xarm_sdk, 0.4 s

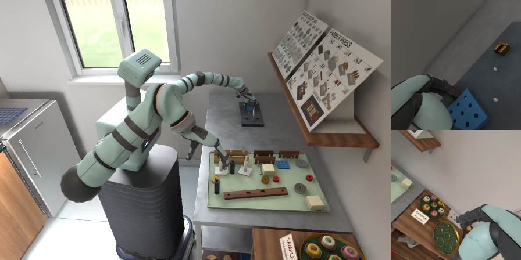R 456 -326 436, 0 0 -100, 100 0 0, 81, tips 13 -10 103, 18 89 104, 3 90 105. L 492 699 34, 0 1 -100, -98 -21 0, 58, tips 13 -4 104, 20 -74 105, 6 -74 105. Base. Camera 586 -796 874, -26 78 -57, 96 29 -4
right.set_servo_cartesian([455.5, -325.9, 436.1, -179.8, 0.1, 90.0])
right.set_gripper_position(850)
right.move_thumb(12.6, -10.3, 103.3)
right.move_index(17.8, 89.0, 104.3)
right.move_middle(3.4, 89.6, 105.3)
left.set_servo_cartesian([492.2, 699.3, 34.2, -179.9, 0.5, -78.2])
left.set_gripper_position(607)
left.move_thumb(12.9, -4.2, 104.5)
left.move_index(20.3, -74.2, 105.4)
left.move_middle(5.8, -74.4, 105.3)
base.move(0.0, 0.0, 0.0)

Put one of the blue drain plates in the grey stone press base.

right.set_servo_cartesian([455.8, -325.7, 436.1, -179.7, 0.0, 90.0])
left.set_servo_cartesian([492.6, 699.4, 63.0, -179.9, 0.5, -78.2])
left.set_gripper_position(750)
left.move_thumb(12.6, 1.6, 104.5)
left.move_index(20.3, -80.5, 105.4)
left.move_middle(5.4, -81.3, 105.4)
